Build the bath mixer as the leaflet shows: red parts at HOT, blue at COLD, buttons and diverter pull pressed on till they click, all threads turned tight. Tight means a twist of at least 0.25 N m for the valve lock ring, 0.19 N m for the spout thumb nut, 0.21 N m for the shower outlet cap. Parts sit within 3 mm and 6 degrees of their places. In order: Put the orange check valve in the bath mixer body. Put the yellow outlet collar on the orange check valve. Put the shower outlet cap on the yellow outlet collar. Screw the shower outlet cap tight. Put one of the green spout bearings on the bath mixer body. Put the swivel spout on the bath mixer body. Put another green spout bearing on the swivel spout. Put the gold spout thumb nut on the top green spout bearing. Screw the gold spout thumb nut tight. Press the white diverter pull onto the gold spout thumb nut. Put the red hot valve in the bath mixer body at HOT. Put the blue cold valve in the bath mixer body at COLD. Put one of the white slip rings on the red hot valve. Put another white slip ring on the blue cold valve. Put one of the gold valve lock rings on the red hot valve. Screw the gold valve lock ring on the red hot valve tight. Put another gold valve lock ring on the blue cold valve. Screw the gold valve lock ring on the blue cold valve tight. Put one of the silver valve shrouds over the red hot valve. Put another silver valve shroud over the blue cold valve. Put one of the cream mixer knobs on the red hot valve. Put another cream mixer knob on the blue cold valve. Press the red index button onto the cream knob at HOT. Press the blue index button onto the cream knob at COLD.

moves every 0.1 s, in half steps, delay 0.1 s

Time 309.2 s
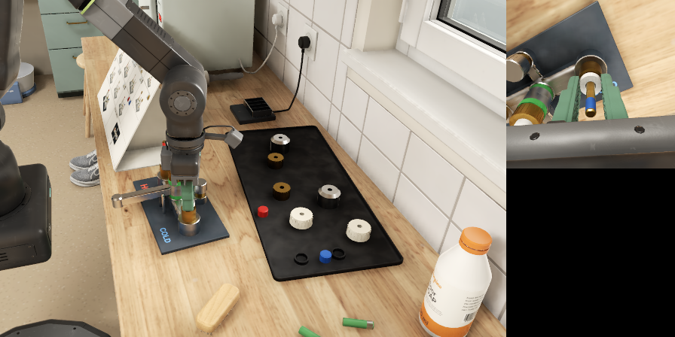C534 R473650435500600500504500400022e417519449

hold
R498500500500500500513
hold
hold
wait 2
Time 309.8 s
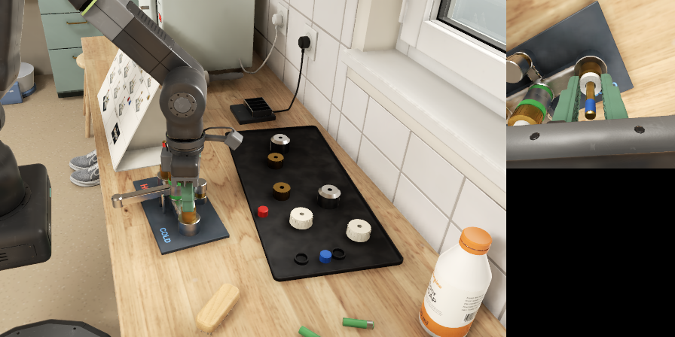C534 R473650435500600500504500400035e417519449

hold
R500496502500498500500
R503482505500496500500
R511470510500490500500
R533478524500472500500
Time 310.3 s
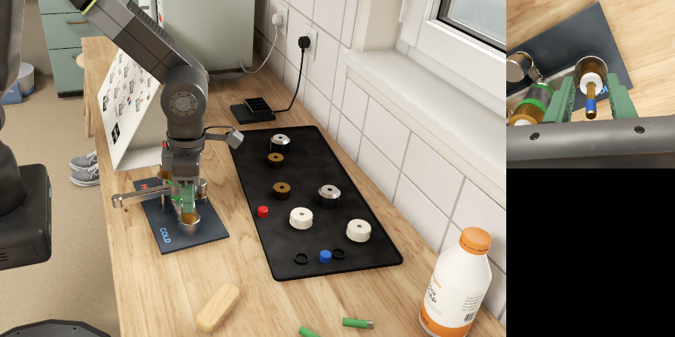C534 R474648435500600500507500400035e416518449

R558494540500454500512
R574506553500440500500
R584510558500434500500
R586512559500432498500
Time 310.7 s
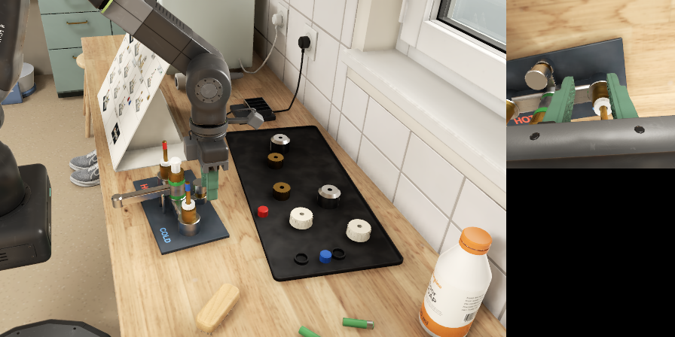C534 R487647445500600500542500409035e425523454

R586514559500430498500
R583514560500430500500
R582512558500432500500
R574510553502440498500
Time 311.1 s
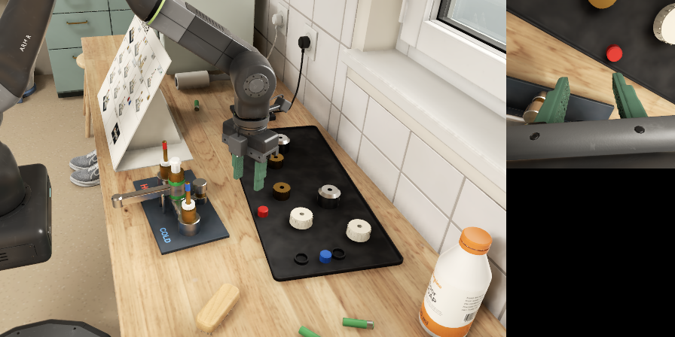C534 R504650456499600499578500438047e434531459

R566510545502448498500
R549506534500460498500
R533504524500472498500
R514500512500486498500
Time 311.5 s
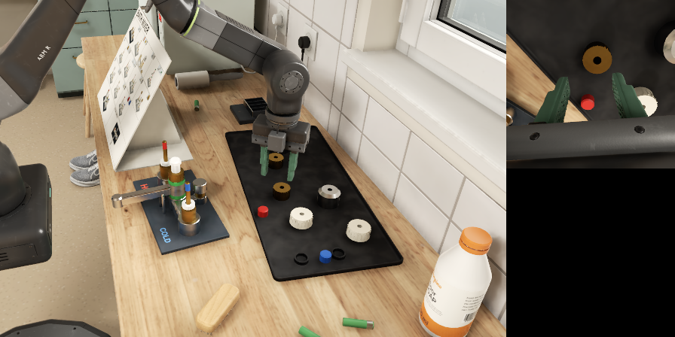C534 R519652466500600500596500473047e443539465

hold
hold
R498500500500500500500
R498502500
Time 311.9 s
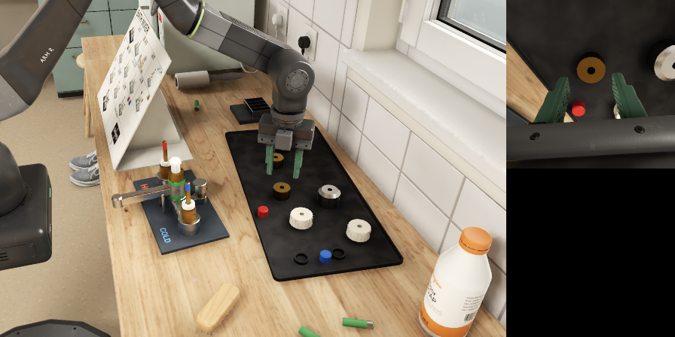C534 R521652468500600500598500479047e444541466

R498516498
R498532498
R500550500
R498554500
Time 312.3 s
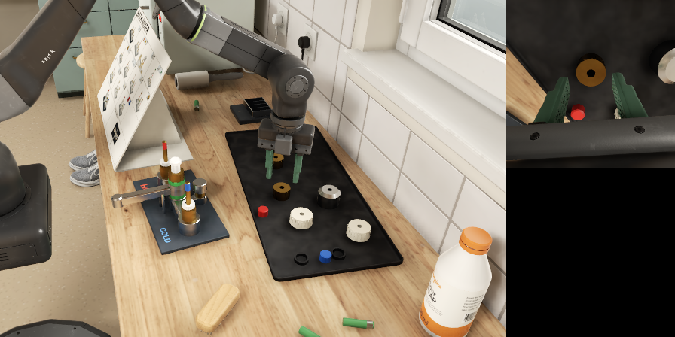C534 R521656467500600500598500479047e446543466

R498542500
R498520500
R498506500
hold
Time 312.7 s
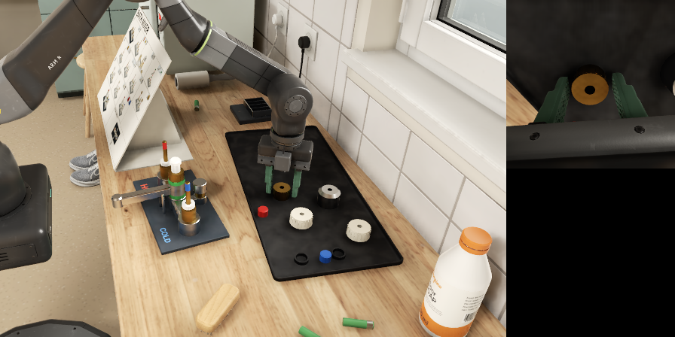C534 R521665467500600500598500479047e450547467

R498498500500500500460
R498498500500500500460
R498498500500500500460
hold
R498498500500500500460
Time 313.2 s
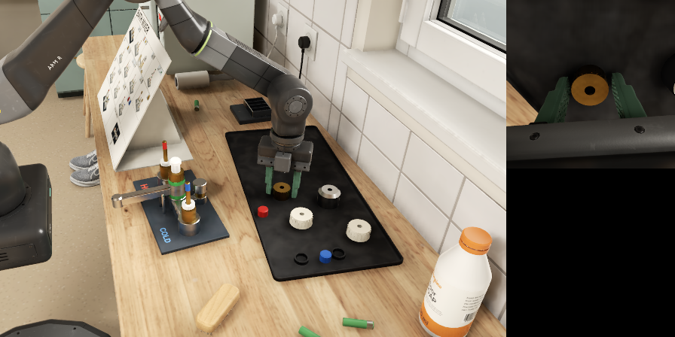C534 R521665467500600500598500479037e450547467

R498498500500500500490
R498498500500500500490
R498498500500500500490
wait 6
R496498499
hold
hold
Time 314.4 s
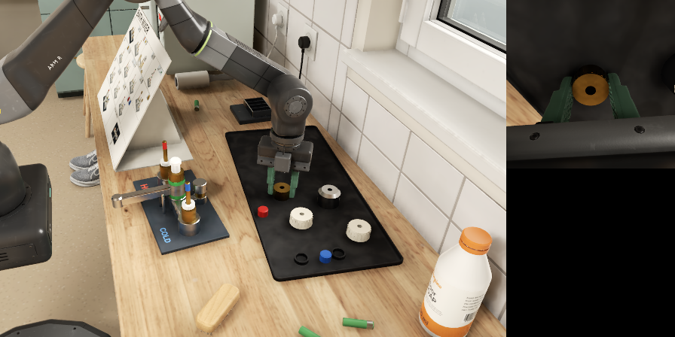C534 R521665467500600500598500479037e450547467

hold
R498480500
R494462501500496498500
R475446502500480498500
R455440503500464500500
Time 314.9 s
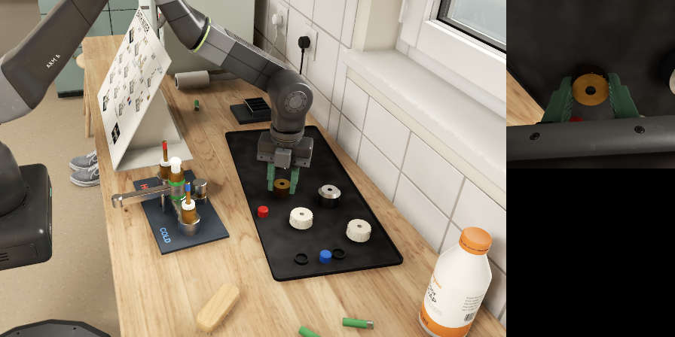C534 R521662467500600500598500480037e448545466

R439442504500448500500
R428450504500438502500
R424458506500434502500
R422462505500432500500
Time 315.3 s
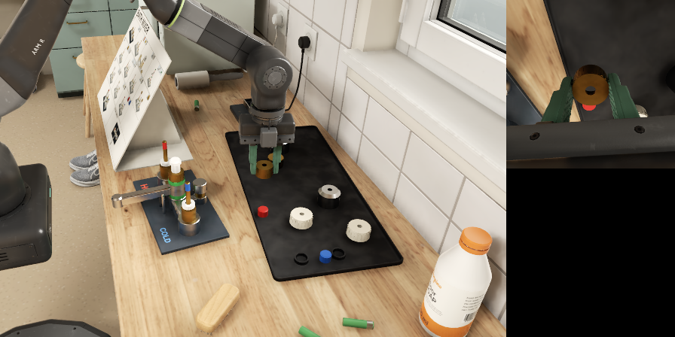C534 R509650468500600500599500517037e436533465

R420464505500432500500
R420464503500432502500
R422464505500432502500
R422464505500432500500
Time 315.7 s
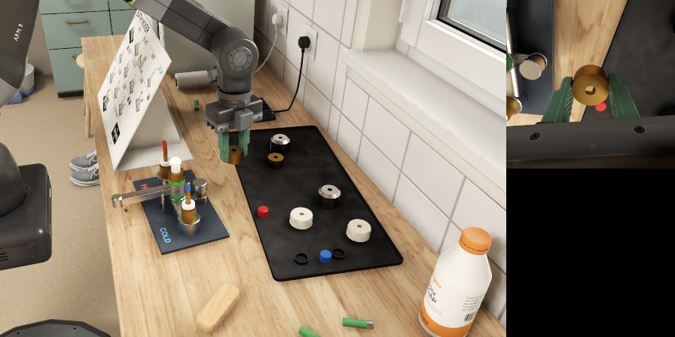C534 R492642469500600500577500563037e422523464

R422464505500434500500
R422464503500434502500
R422464503500432502500
R424466504500434500500
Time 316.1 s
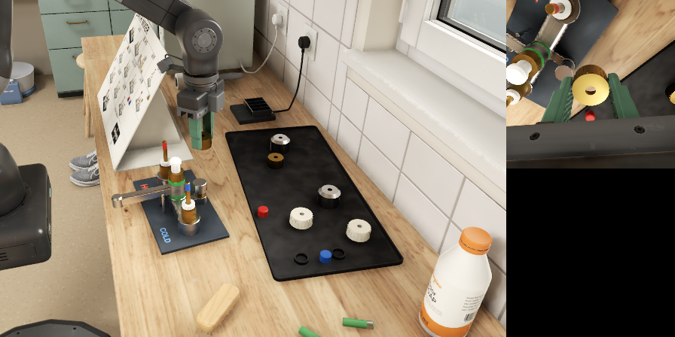C534 R473634470500600500530500595037e402513460

R430472505502440500500
R439480504502448502500
R457496501500464502500
R474508500500478500500
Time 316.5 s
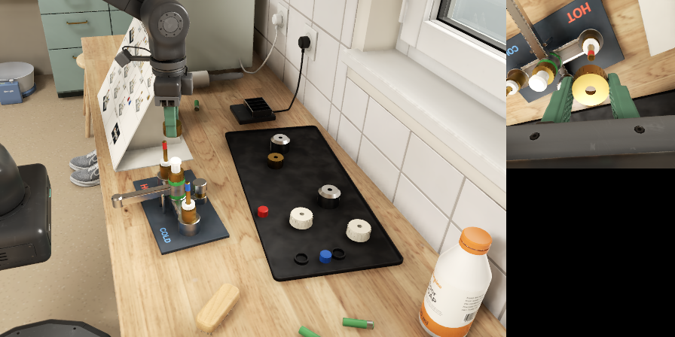C534 R460629471500600500491500600037e391510457

R488508500500488500500
hold
R500500500
hold
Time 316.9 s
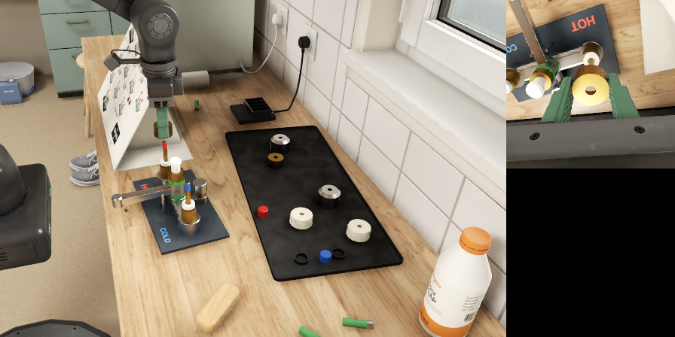C534 R457630471500600500480500598037e389510457

hold
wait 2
R500500500
hold
hold
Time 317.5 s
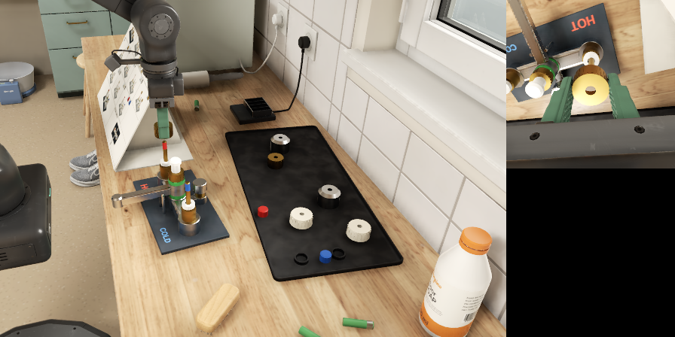C534 R457630471500600500481500598037e390510457

hold
R500506500
R500516500
R498528500
R498534500
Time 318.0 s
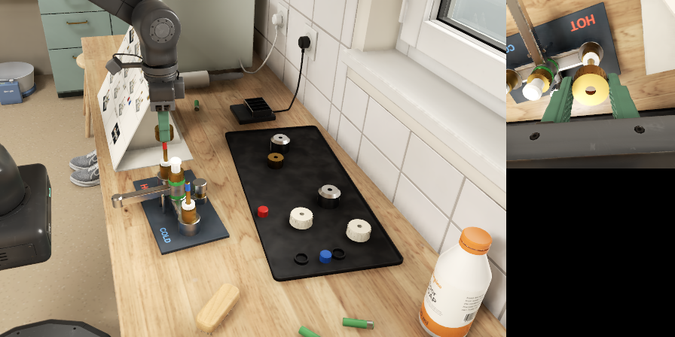C534 R457633471500600500481500598037e391510458

R498530500
R498522500
R498518500
R500518500
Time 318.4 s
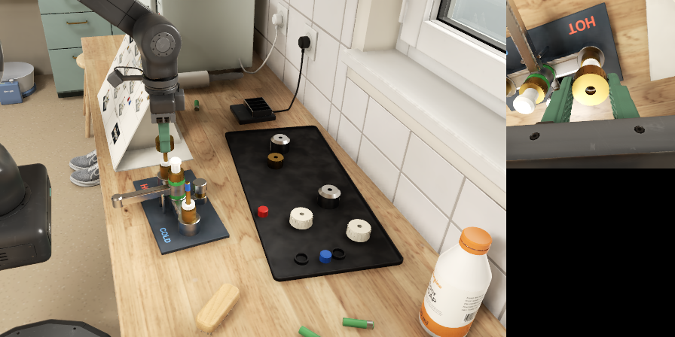C534 R457639471500600500481500598037e396511460

R498526500
R498536500
R498540500
R498536500
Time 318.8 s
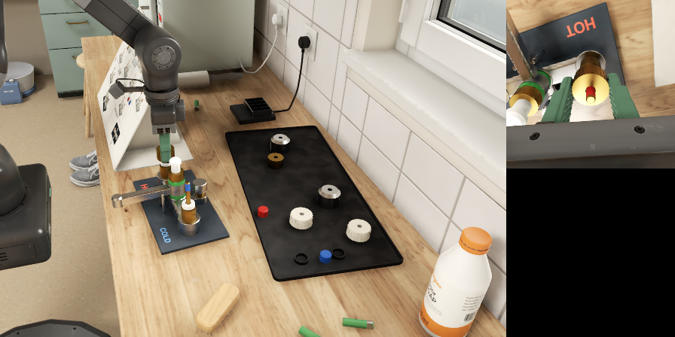C534 R457646471500600500481500598037e401513462

R498526500
R498514500
R500504500
R500504500
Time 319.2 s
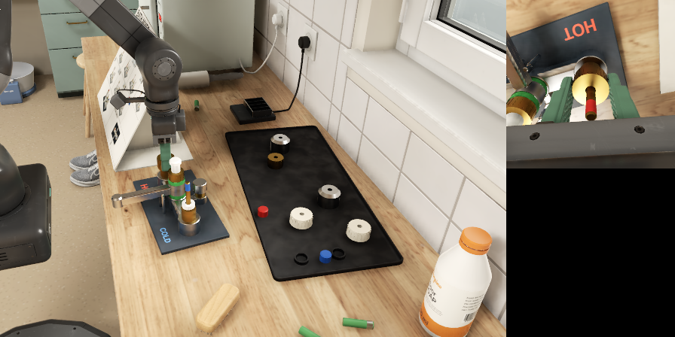C534 R457651471500600500481500598037e406515465

hold
hold
R500504500500544500500
R500504500500588500500
R500504500500604500500
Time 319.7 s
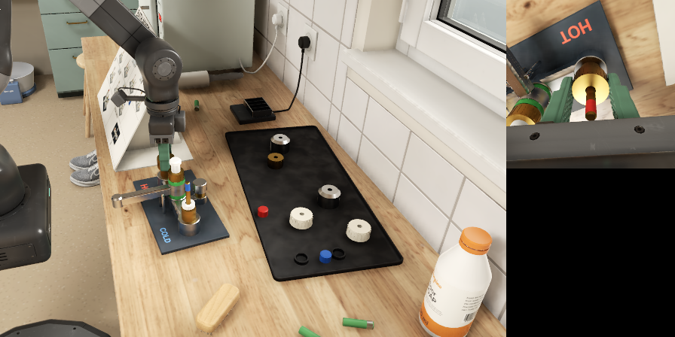C534 R457651471500600500503500600037e406515465

R500504500500604500500
R500504500500604500500
R500504500500604500500
R500504500500606500500
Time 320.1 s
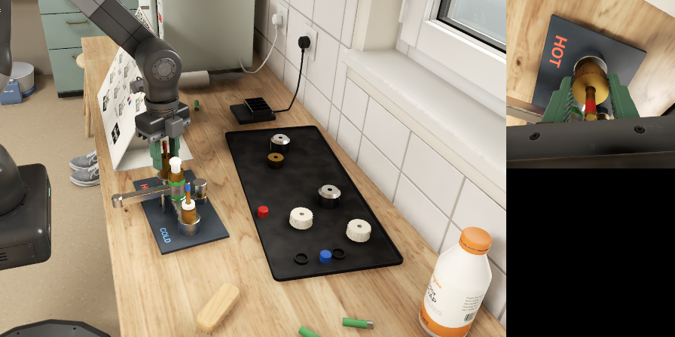C534 R457651471500600500578500563037e406515465

R500504500500606500500
R500504500500604500500
R500504500500604500500
R500502500500604500500
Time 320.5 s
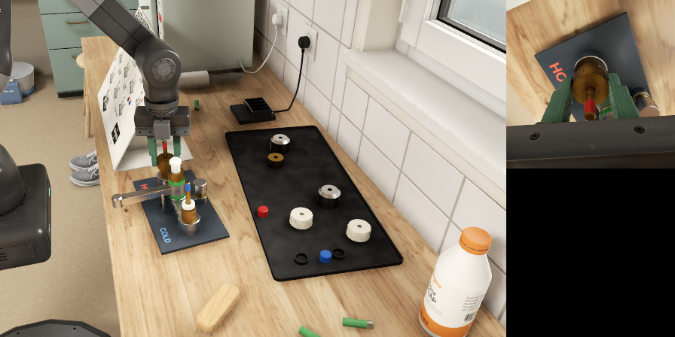C534 R457651471500600500600500499037e406515465

R500502500500606500500
R500502500500606500500
R500502500500604500500
R500502500500604500500
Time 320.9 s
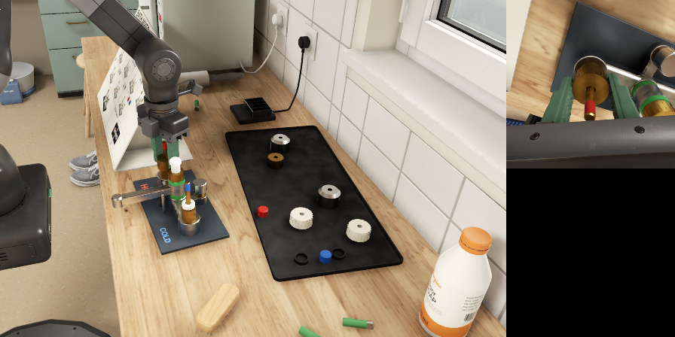C534 R457651471500600500563500423037e406515465

R500502500500604500500
R500502500500604500500
R500502500500606500500
R500502500500606500500
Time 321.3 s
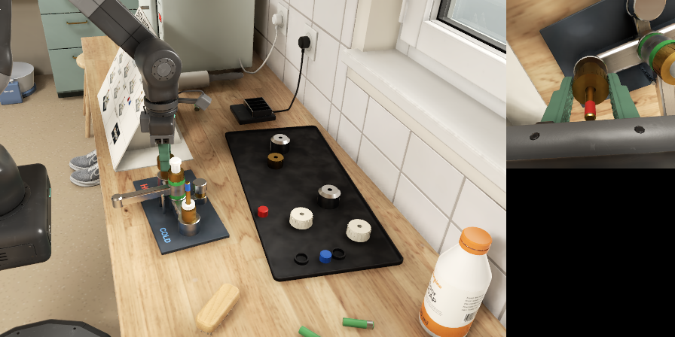C534 R457651471500600500490500400037e406515465

R500502500500604500500
R500502500500604500500
R500502500500598500510
R500502500500562500500
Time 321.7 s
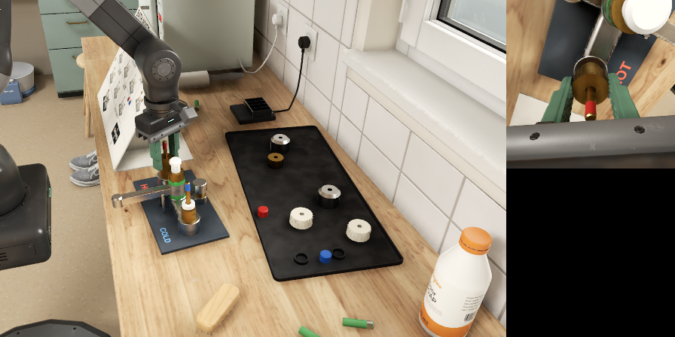C534 R457651471500600500425500434037e406515465

hold
R500502500500504500500
hold
hold
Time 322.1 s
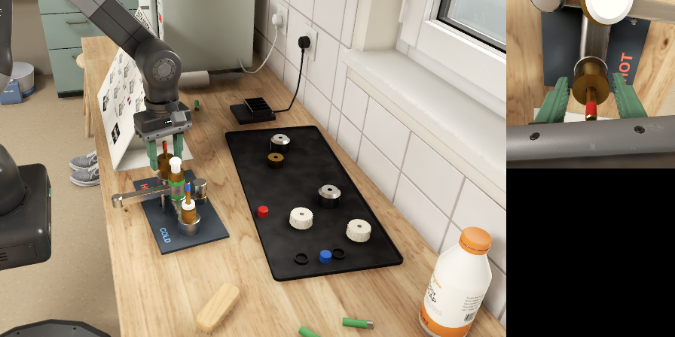C534 R457651471500600500419500442047e406516465

R498500498500494500500
R498500498500458500500
R498498500500422500500
R498498500500404500500
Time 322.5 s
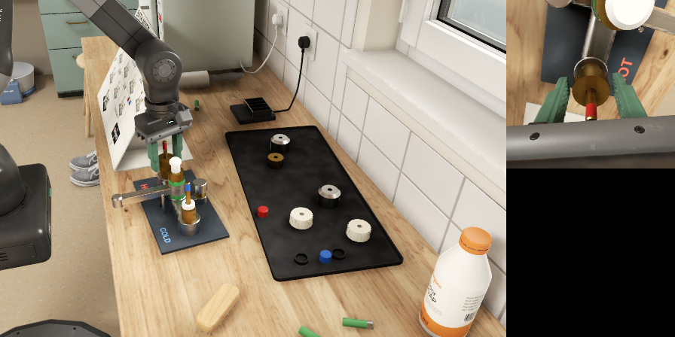C534 R457651471500600500433500426047e406516465

R498498500500400500500
R500500500500400500500
R500500500500402500500
R498500500500402500500
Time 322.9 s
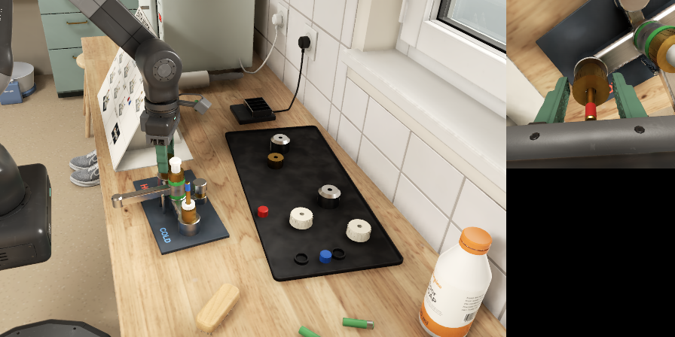C534 R457651471500600500510500401047e406516465

R498498500500400500500
R498498500500400500500
R498500498500402500500
R498500498500402500500
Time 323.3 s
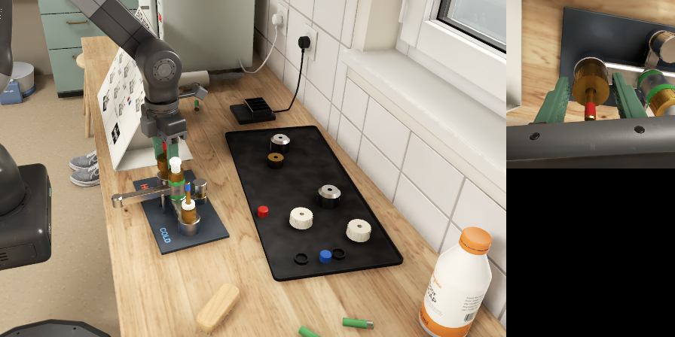C534 R457651471500600500569500427047e406515465

R500500500500400500500
R500498500500400500500
R498498500500400500500
R498500500500402500500
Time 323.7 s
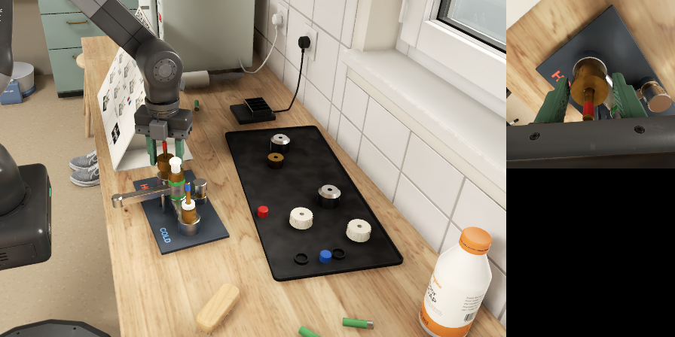C534 R457651471500600500600500494047e406516465

R498500500500402500500
R498500500500400498500
R498498500500400498500
R498498500500402500500
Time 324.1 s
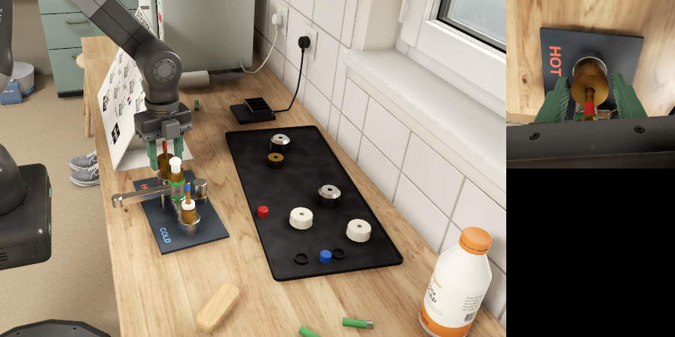C534 R457651471500600500577500564047e406516465

R500500500500408500500
R500500498500442500500
R498498498500480500500
R498498500
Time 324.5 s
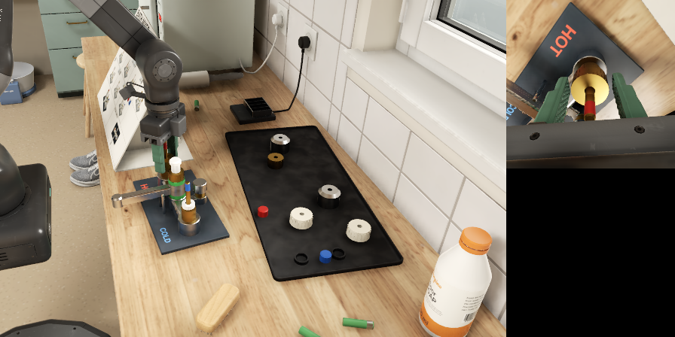C534 R457651471500600500534500594047e406516465

R498500500500500500460
R498500500500500500460
R498500500500500500460
hold
hold
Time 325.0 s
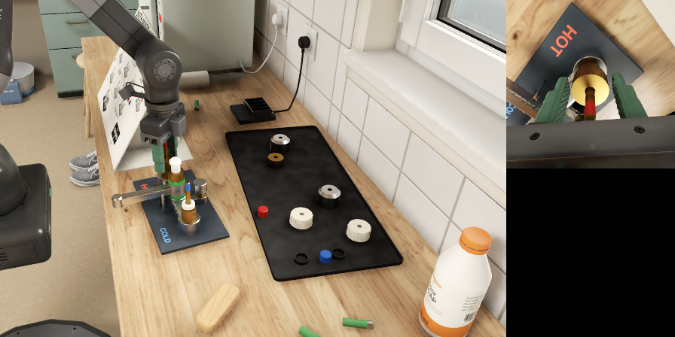C534 R457651471500600500533500594038e406516465

R500498500500500500490
R500498500500500500490
R500498500500500500490
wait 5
R500498500500542500500
R500498500500584500500
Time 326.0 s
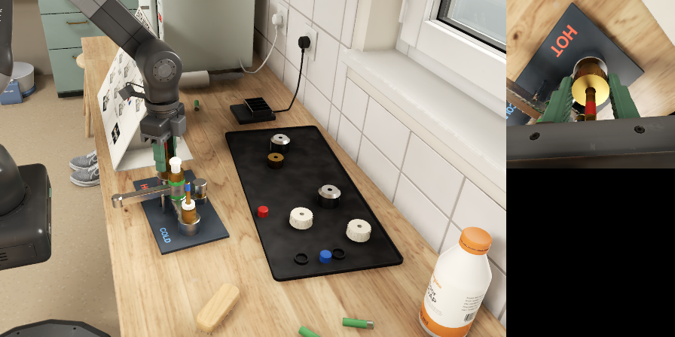C534 R457651471500600500544500590037e406516465

R500498500500600500500
R500498500500600500500
R500498500500600500500
R500498500500600500500
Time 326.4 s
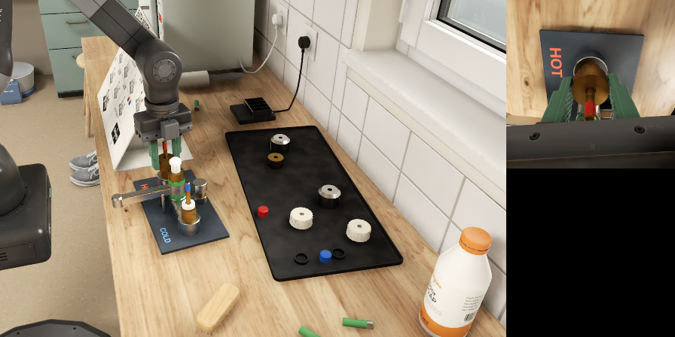C534 R457651471500600500590500544037e406516465

R500498500500600500500
R500498500500602500500
R500498500500602500500
R500498500500600500500
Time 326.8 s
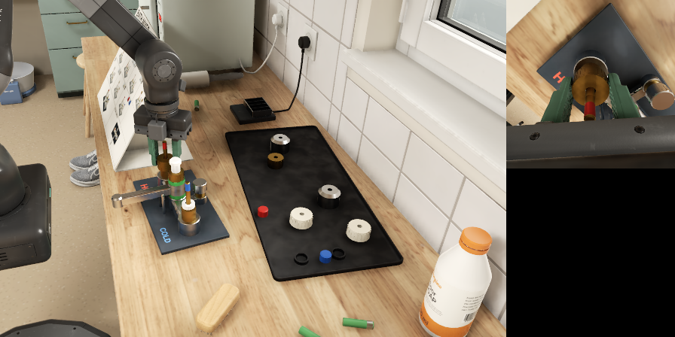C534 R457651471500600500593500462037e406516465

R500498500500600500500
R500498500500600500500
R500498500500600500500
R500498500500602500500
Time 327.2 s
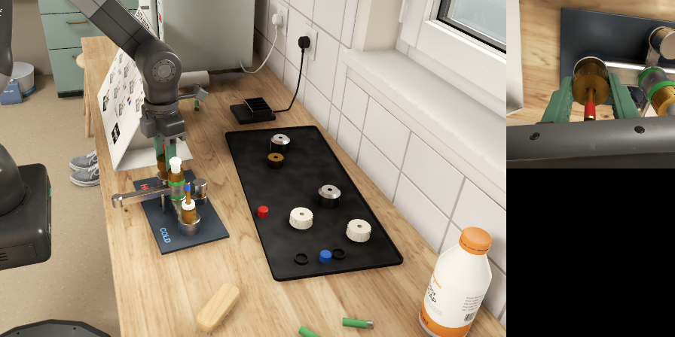C534 R457652471500600500543500409037e406516465

R500498500500602500500
R500498500500600500500
R500498500500600500500
R500498500500600500500
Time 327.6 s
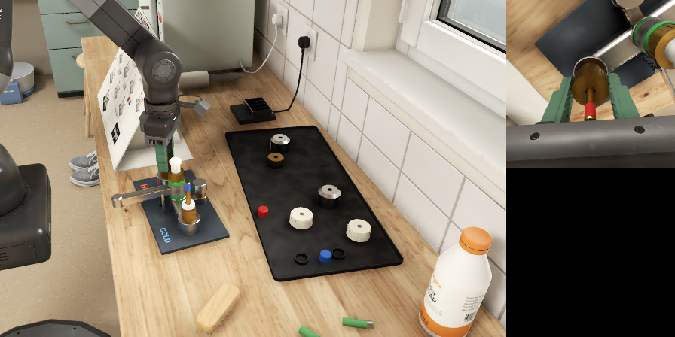C534 R457652471500600500478500402037e406516465

R500498500500600500500
R500496500500594500510
R500496500500560500509
hold
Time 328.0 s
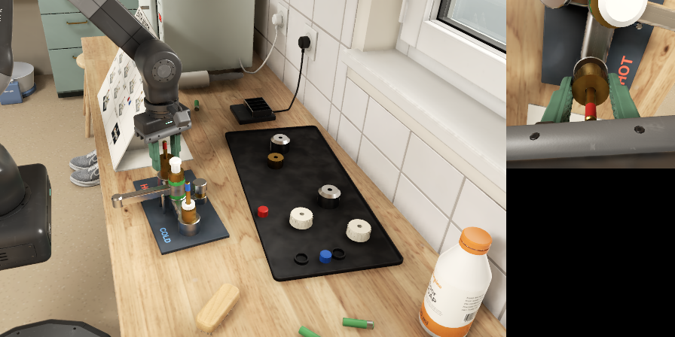C534 R457652471500600500421500439041e406516465

hold
R498500498500492500500
R498500498500458500500
R498500500500422500500
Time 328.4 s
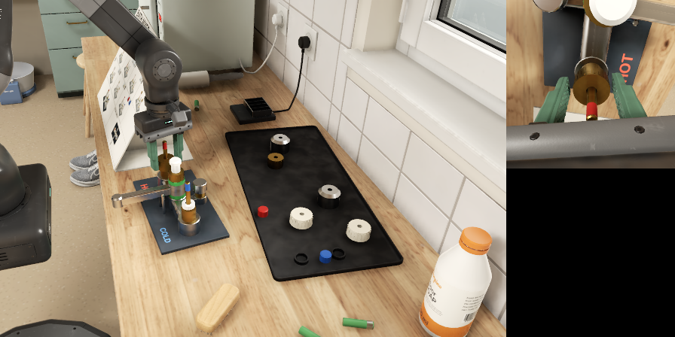C534 R457651471500600500422500437046e406515465

R498500500500404500500
R498500500500400500500
R498500500500400500500
R498498500500400500500
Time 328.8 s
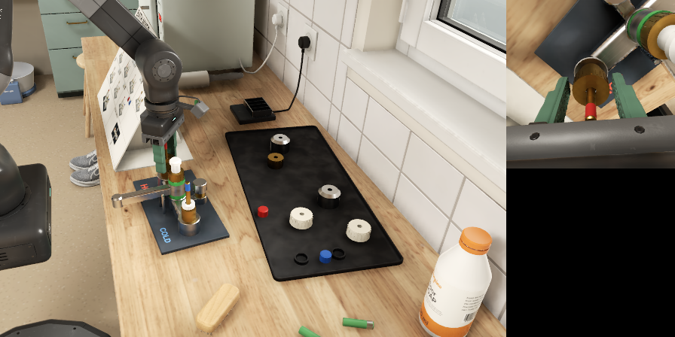C534 R457651471500600500492500400046e406516465

R498498500500402500500
R500498500500402500500
R500500498500400500500
R498500498500400500500
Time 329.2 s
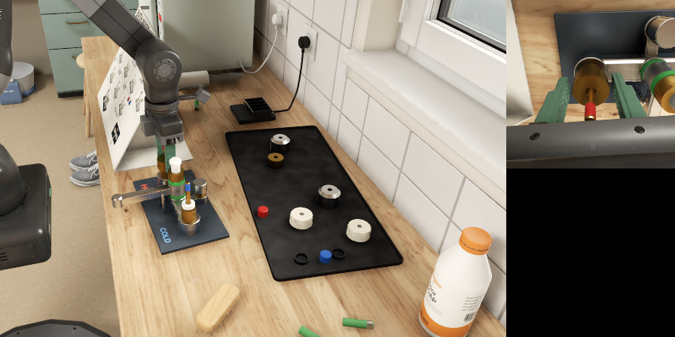C534 R457651472500600500554500416046e406516465

R498500500500400500500
R498498500500402500500
R498498500500402498500
R498498500500400498500
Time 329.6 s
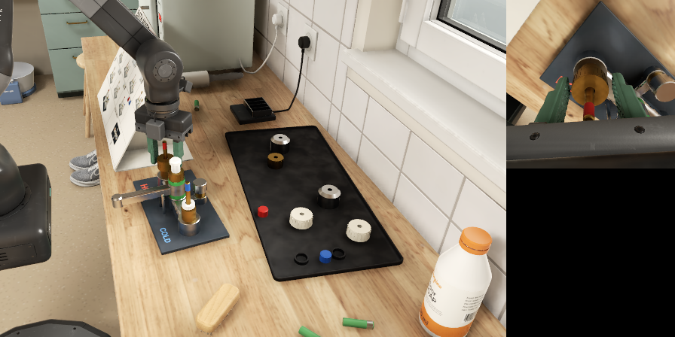C534 R457651471500600500599500484046e406515465

R498500500500400500500
R500500500500400500500
R500500500500402500500
R498498498500402500500
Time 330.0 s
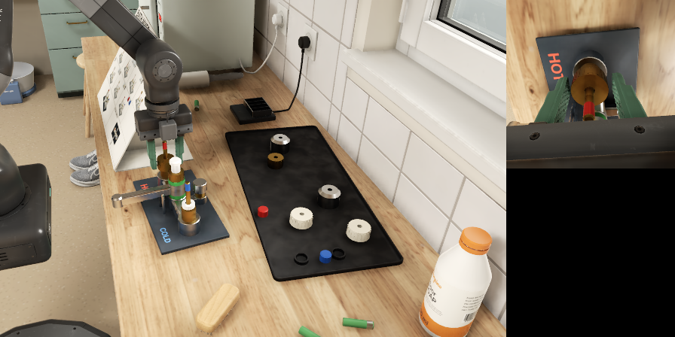C534 R457651471500600500583500556046e406516465

R498498498500400500500
R498500500500408498500
R498500500500442498500
hold
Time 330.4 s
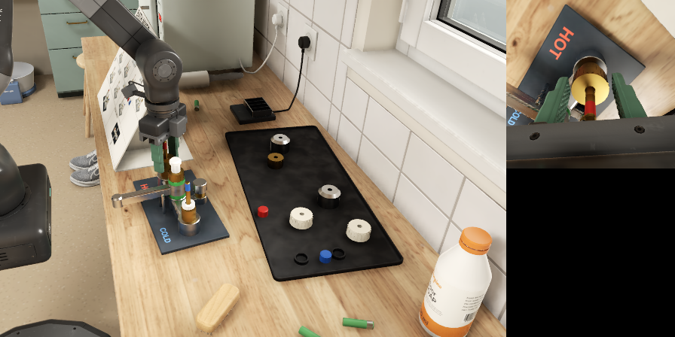C534 R457651471500600500535500594046e406516465

hold
R498498500500500500460
R498498500500500500460
R500500500500500500460
R500500500
R498500500500500500460
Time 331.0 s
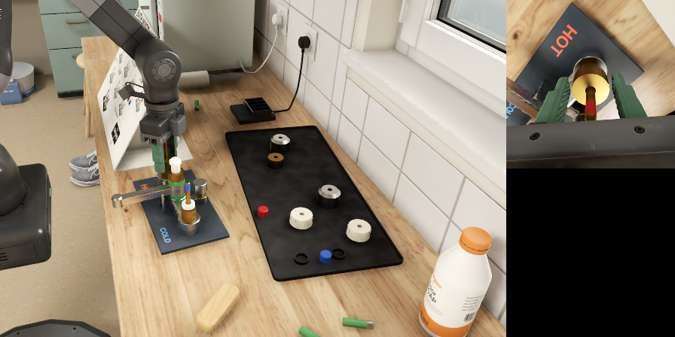C534 R457651471500600500533500594041e406516465

hold
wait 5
R498500500500542500500
R498500500500584500500
R500500500500598500500
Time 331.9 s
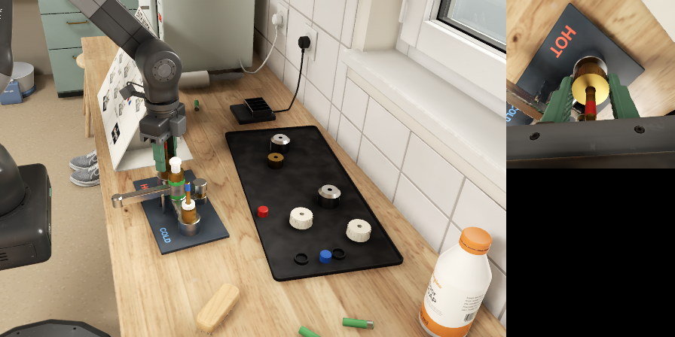C534 R457651471500600500553500585037e406516465

R500498500500600500500
R500498500500600500500
R500498500500600500500
R500498502500600500500
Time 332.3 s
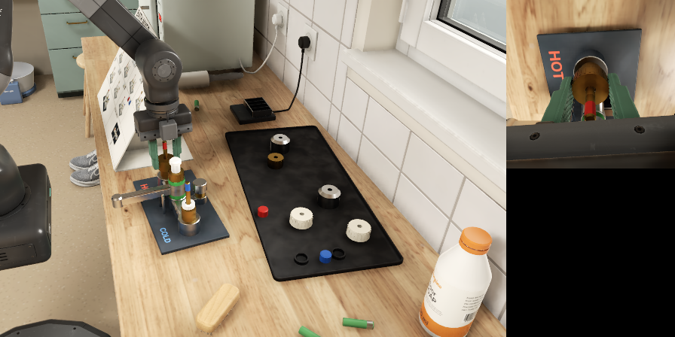C534 R457651471500600500596500526037e406516465

R500498502500598500500
R500498500500598500500
R500498500500600500500
R500498500500600500500
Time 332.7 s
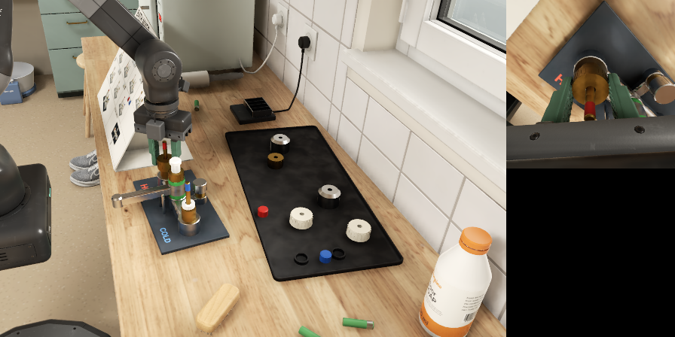C534 R457651471500600500589500454037e406516465

R500498500500600500500
R500498500500600500500
R502498500500598500500
R502498500500598500500
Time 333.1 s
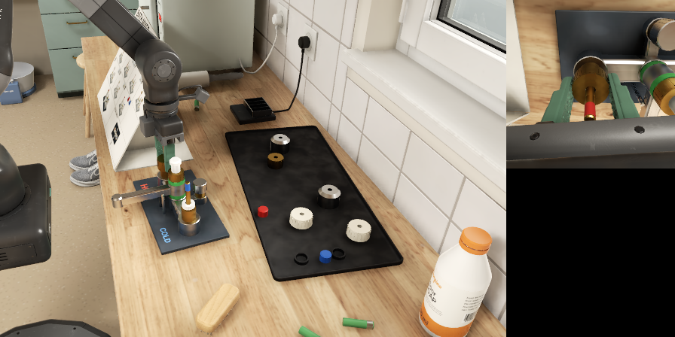C534 R457651471500600500541500409037e406516465

R502498500500600500500
R502498500500600500500
R502498500500600500500
R502498500498600500500
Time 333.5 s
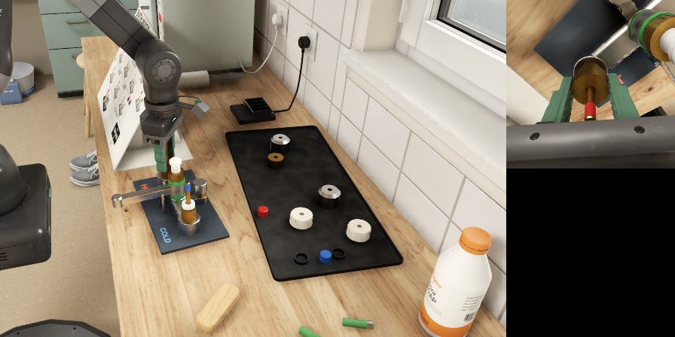C534 R457651471500600500468500405037e406516465

R500498498498592500510
R500498498500556500500
R500498498500520500500
hold
